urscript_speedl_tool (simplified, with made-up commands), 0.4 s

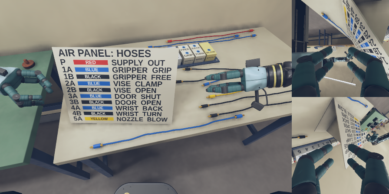R 211 348 304, -83 49 28, -54 -55 -64, 32, tips 19 -24 131, 19 24 131, -19 24 131, -19 -24 131. L -320 359 270, 89 42 -18, 19 0 98, 32, tips 19 24 131, 19 -24 131, -19 -24 131, -19 24 131. Base. Head 0 54. Camera 555, 0 81 58, 100 0 0

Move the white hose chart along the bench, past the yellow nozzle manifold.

right: speedl(in_tool([-0.009, -0.024, 0.076, -0.30, -0.24, -0.18]), a=5)
right: rq_move(182)
right: set_thumb([0.000, 0.000, 0.000])
right: set_index([0.000, 0.000, 0.000])
right: set_middle([0.000, 0.000, 0.000])
right: set_ring([0.000, 0.000, 0.000])
left: speedl(in_tool([0.061, 0.016, -0.070, -0.30, -0.39, -0.51]), a=5)
left: rq_move(181)
left: set_thumb([0.000, 0.000, 0.000])
left: set_index([0.000, 0.000, 0.000])
left: set_middle([0.000, 0.000, 0.000])
left: set_ring([0.000, 0.000, 0.000])
set_base([0.000, 0.000, 0.000])
set_head([0.00, 0.00])
